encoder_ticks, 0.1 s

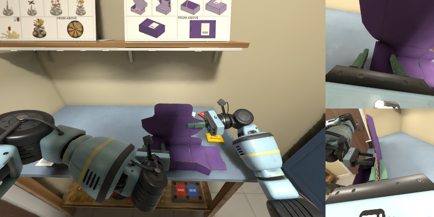R joints 73 19 -12 81 102 -85 -60, 592 -120 137, 2 99 -16, 100 -3 -4, 2. L joints 124 16 -112 122 20 -98 110, 531 36 70, 89 2 -45, -2 -100 -10, 62. Torso joints 308. Base. Camera 231 0 467, 83 0 -56, 0 -100 0
2876,2268,1917,2974,3209,1078,1371,2,3454,2225,768,3432,2275,937,3298,62,308,0,0,2048

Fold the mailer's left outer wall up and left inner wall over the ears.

2873,2265,1916,2966,3208,1077,1363,0,3443,2226,762,3429,2272,941,3300,59,307,0,0,2048
